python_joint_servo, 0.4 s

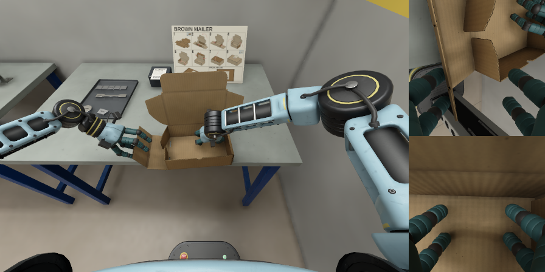R joints 96 11 -126 87 -112 49 -6, 546 -19 876, 43 5 -90, 12 -99 0, 62, tips 19 -39 131, 19 39 131, -19 39 131, -19 -39 131. L joints 71 74 -86 102 -57 62 -78, 440 231 958, -1 -66 -75, -2 -75 66, 66, tips 18 42 131, 19 -41 131, -19 -39 131, -19 39 131. Torso joints 740. Base. Head 0 52. Camera 126 2 1433, 61 0 -79, 0 -100 0
right.servo_j([1.678, 0.188, -2.197, 1.518, -1.952, 0.849, -0.108])
right.gripper.move(0.062)
right.move_thumb(0.019, -0.039, 0.131)
right.move_index(0.019, 0.039, 0.131)
right.move_middle(-0.019, 0.039, 0.131)
right.move_ring(-0.019, -0.039, 0.131)
left.servo_j([1.236, 1.285, -1.499, 1.772, -0.998, 1.086, -1.355])
left.gripper.move(0.066)
left.move_thumb(0.018, 0.042, 0.131)
left.move_index(0.019, -0.041, 0.131)
left.move_middle(-0.019, -0.039, 0.131)
left.move_ring(-0.019, 0.039, 0.131)
torso.move(0.740)
base.move(0.000, 0.000, 0.000)
head.move(-0.001, 0.909)

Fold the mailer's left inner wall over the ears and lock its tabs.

right.servo_j([1.664, 0.181, -2.206, 1.510, -1.968, 0.842, -0.096])
right.move_index(0.019, 0.038, 0.131)
right.move_middle(-0.019, 0.036, 0.132)
right.move_ring(-0.019, -0.040, 0.132)
left.servo_j([1.402, 1.176, -1.567, 2.023, -1.596, 0.969, -0.627])
left.gripper.move(0.060)
left.move_thumb(0.018, 0.039, 0.131)
left.move_index(0.019, -0.037, 0.131)
left.move_middle(-0.019, -0.040, 0.131)
left.move_ring(-0.019, 0.040, 0.131)
torso.move(0.739)
